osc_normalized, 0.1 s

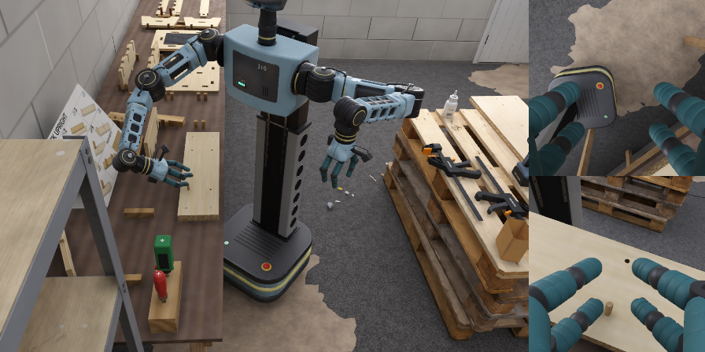R 420 -69 98, -69 51 -51, 52 84 14, 22, tips 19 -19 131, 19 19 131, -19 19 131, -19 -19 131. L 289 435 280, 0 0 -100, 99 -14 0, 54, tips 19 35 131, 19 -35 131, -19 -35 131, -19 35 131. Base. Camera 1245 798 1105, -64 -42 -65, -58 82 5

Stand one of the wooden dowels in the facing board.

[0.008, 0.000, 0.003, -0.018, -0.076, 0.079, 0.62, 0.000, 0.000, 0.000, 0.000, 0.000, 0.000, 0.000, 0.000, 0.000, 0.000, 0.000, 0.000, 0.000, 0.000, 0.000, 0.000, 0.000, 0.000, 0.02, 0.000, 0.000, 0.000, 0.000, 0.000, 0.000, 0.000, 0.000, 0.000, 0.000, 0.000, 0.000, 0.000, 0.000, 0.000]
